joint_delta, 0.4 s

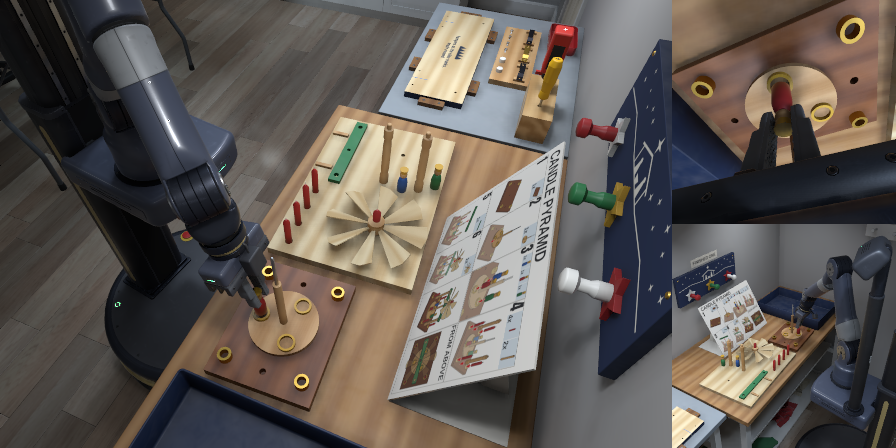R joints 26 33 97 13 37 -42, 488 -174 100, 27 2 -96, -12 99 -1, 17. Torso joints 479. Base. Camera 811 -456 774, -33 55 -77, 86 51 0

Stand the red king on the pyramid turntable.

R500513502503488494493 B500500500
